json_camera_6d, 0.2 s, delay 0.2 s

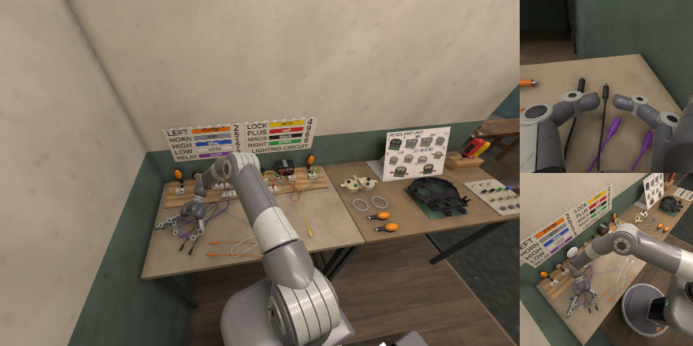R -352 302 890, -29 93 -21, -96 -29 4, 17, tips 0 -21 158, 30 125 157, 0 19 160, -30 124 158. Base. Camera 890, 0 -71 -71
{"arm": {"position": [-0.352, 0.302, 0.890], "rotation": [0.018, -0.210, -0.978, -0.957, -0.287, 0.044], "gripper": 0.017, "thumb": [0.000, -0.021, 0.158], "index": [0.030, 0.125, 0.157], "middle": [0.000, 0.019, 0.160], "ring": [-0.030, 0.124, 0.158]}, "base": [0.000, 0.000, 0.000]}

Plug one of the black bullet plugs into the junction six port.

{"arm": {"position": [-0.353, 0.307, 0.889], "rotation": [0.009, -0.236, -0.972, -0.955, -0.292, 0.061], "gripper": 0.017, "thumb": [0.000, -0.021, 0.158], "index": [0.030, 0.125, 0.157], "middle": [0.000, 0.019, 0.160], "ring": [-0.030, 0.125, 0.157]}, "base": [0.000, 0.000, 0.000]}
